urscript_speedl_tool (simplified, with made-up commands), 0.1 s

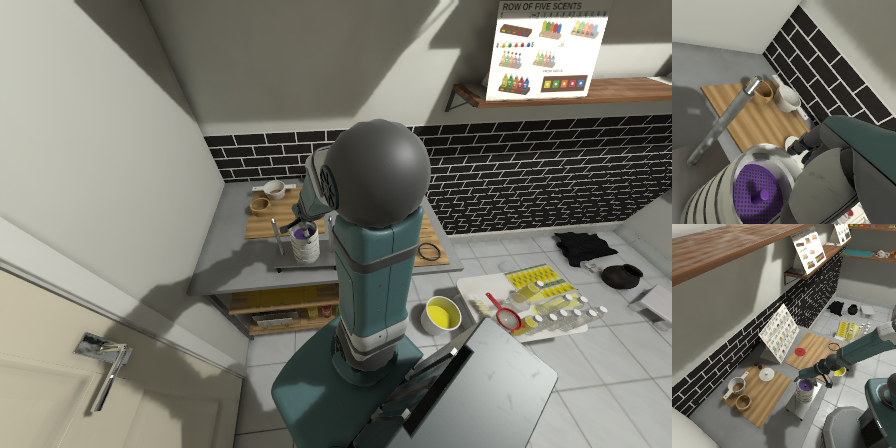R -114 594 505, 1 100 2, -40 -2 92, 72, tips 15 -13 123, 15 105 124, 6 43 72. Base. Head -39 49. Camera 1598, 0 75 66, 100 0 0

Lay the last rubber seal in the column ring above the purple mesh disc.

speedl(in_tool([-0.002, 0.002, -0.091, 0.00, 0.00, 0.00]), a=5)
rq_move(63)
set_thumb([0.000, 0.000, 0.000])
set_index([0.000, 0.000, 0.000])
set_middle([0.000, 0.000, 0.000])
set_base([0.000, 0.000, 0.00])
set_head([0.00, 0.00])
